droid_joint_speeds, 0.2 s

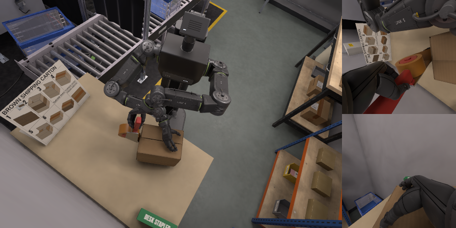R joints 59 29 -78 116 12 -49 113, 500 90 983, 13 79 -61, 98 -1 19, 81, tips 19 -9 103, 18 90 104, 3 89 105, -10 90 102, -19 79 89. L joints 107 5 -89 87 81 -62 -46, 538 -139 1127, 78 7 -62, 28 84 46, 10, tips 26 -31 102, 15 -58 106, 3 -49 104, -10 -43 100, -23 -46 91. Torso joints 715. Base. Camera 899 -40 1972, -50 5 -87, -21 96 18

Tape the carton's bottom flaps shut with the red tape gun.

[0.00, 0.00, 0.00, 0.00, 0.00, 0.00, 0.00, 0.00, 0.000, 0.000, 0.000, 0.000, 0.000, 0.000, 0.000, 0.000, 0.000, 0.000, 0.000, 0.000, 0.000, 0.005, -0.002, 0.04, -0.11, -0.06, 0.11, -0.32, 0.07, 0.78, 1.00, 0.000, 0.000, 0.000, -0.003, 0.009, -0.009, 0.000, 0.000, 0.000, 0.000, 0.000, 0.000, 0.000, -0.005, 0.000, -0.001, 0.000, 0.000, 0.00]
